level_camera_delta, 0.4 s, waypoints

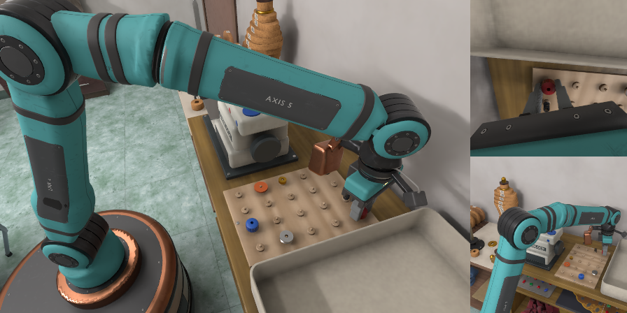R 231 506 359, 0 100 0, -82 0 -57, 25. Camera 530, -5 67 74, 100 8 0

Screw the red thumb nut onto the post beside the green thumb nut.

R444381559500463500475
